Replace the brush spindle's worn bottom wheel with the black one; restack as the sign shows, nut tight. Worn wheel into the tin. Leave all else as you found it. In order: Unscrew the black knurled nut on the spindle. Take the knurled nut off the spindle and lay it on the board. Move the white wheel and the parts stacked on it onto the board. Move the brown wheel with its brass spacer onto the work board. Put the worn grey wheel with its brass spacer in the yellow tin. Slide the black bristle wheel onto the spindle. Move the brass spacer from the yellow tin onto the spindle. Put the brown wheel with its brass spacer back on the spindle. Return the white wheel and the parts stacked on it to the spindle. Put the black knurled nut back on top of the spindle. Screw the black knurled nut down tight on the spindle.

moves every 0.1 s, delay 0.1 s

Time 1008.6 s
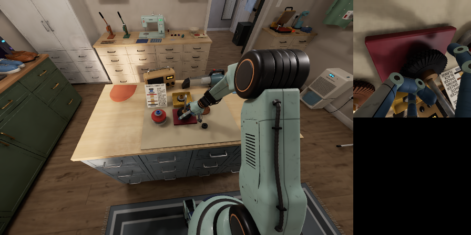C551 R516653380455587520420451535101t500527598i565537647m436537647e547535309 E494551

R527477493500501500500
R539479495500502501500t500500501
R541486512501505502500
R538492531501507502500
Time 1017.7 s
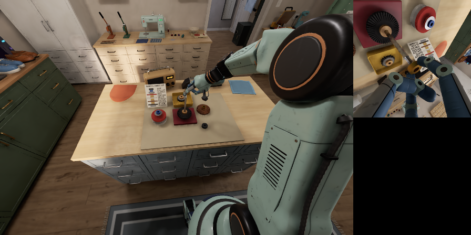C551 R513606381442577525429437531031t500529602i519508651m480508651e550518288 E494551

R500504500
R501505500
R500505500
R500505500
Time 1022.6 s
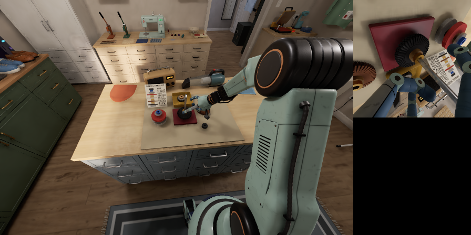C551 R526636378443578525428438532102t500528602i564537647m435537647e556528301 E494551

R543509527496500493500t500499497
R540511530497500492500t500499497
R540515530497500492500
R535518526497500493500
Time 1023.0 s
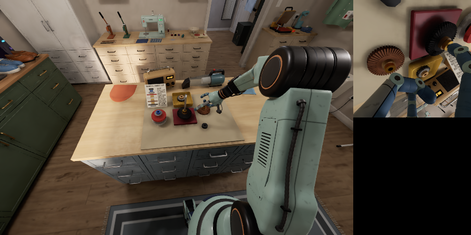C551 R544640390452585521422447534102t500527598i565537647m435537647e562537309 E494551

R524520519498500495500
R511520510
R503513503t500500501
hold
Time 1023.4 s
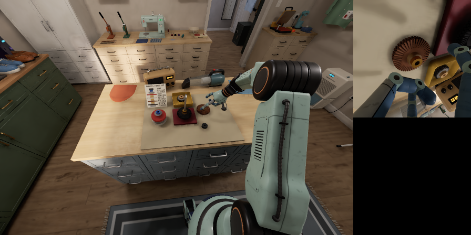C551 R553648397456588518419453535102t500527598i565537647m435537647e565545315 E494551

Rt500501501
Rt500501501
R500501500t500501502
R500508500t500500501
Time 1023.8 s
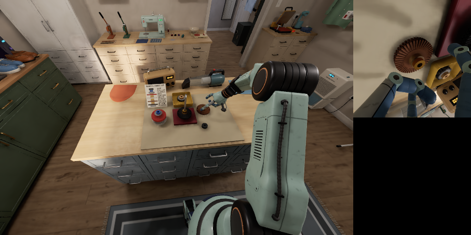C551 R553648397457588519419453535102t500528600i565537647m435537647e565545315 E494551

R500516500t500499498
R499521500t500499497
R499524500
R500522500
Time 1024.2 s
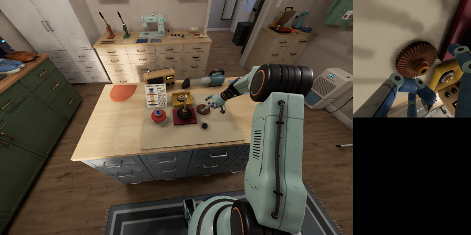C551 R553654397457588519419453535102t500527598i565537647m435537647e565548317 E494551

R500518500
R500510500
Rt500500501
hold
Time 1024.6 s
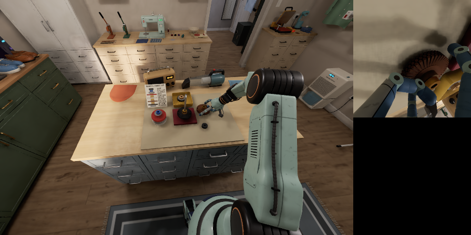C551 R553662397457588519419453535102t500527598i565537647m435537647e566552320 E494551

Rt500500501
Rt500500501i494497500m506497500
Rt500501501i482490503m518490503
Rt500501502i482490503m518490503
Rt500500501i483490502m517490502
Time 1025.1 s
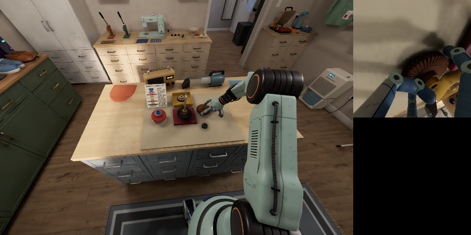C551 R553662397457588519419453535089t500528599i556532648m444532648e566552320 E494551

R500501499t500499498i482490501m518491501
Ri482492501
Ri483493501
Ri485496501
hold
Ri485497501
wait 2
R500497501
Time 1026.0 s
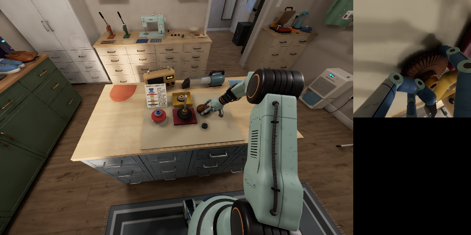C551 R553662397456588519419452535085t500527598i554528649m444530648e566552320 E494551

R499490502
R498478501
R496466499
R492456497
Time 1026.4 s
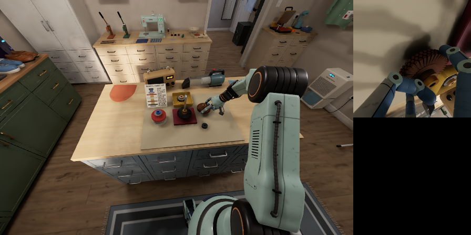C552 R552655397457588519419453535084t500527598i555528649m445526649e565549318 E494551

R487452494
R483449492500500501500
R481449491
R481451491500500501500
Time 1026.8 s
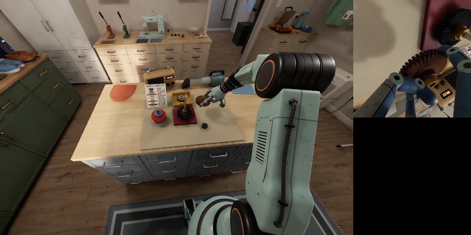C551 R546634394456588519420452535084t500527598i555528649m445526649e561537310 E494551

R480451491501500502500
R478451491
R476453490
R470460487500499501500
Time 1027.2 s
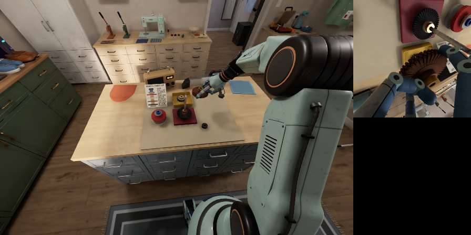C551 R536611389455587520420451535084t500527598i555528649m445526649e555524297 E494551

R464468484500500502500
R459482481
R458496481
R472511488
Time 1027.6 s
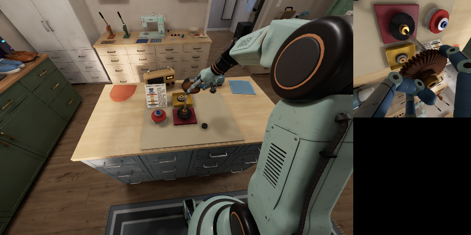C551 R521602382454586521421450535084t500527598i555528649m445526649e551519289 E494551

R489518495
R498513499
hold
hold
